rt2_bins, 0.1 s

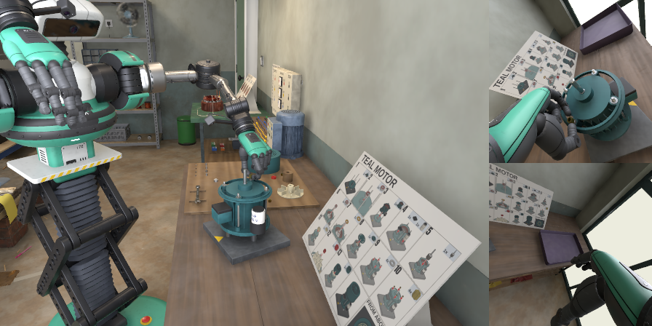R 461 -212 424, 0 0 -100, 100 0 0, 96, tips 15 -12 123, 21 106 124, 4 106 125, -13 107 122, -28 104 102. L 532 252 160, 5 -4 -100, -94 35 -6, 7, tips 18 -31 106, 19 -61 107, 6 -44 65, -10 -41 58, -22 -41 53. Base. Camera 1041 -469 539, -56 75 -35, 80 60 0

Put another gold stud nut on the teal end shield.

0 128 128 128 128 128 128 0 128 128 128 128 128 128 128 128 128 128 128 128 128 128 128 127 132 132 129 129 132 237 128 128 128 128 128 128 128 128 130 128 128 128 128 128 129 128 128 128
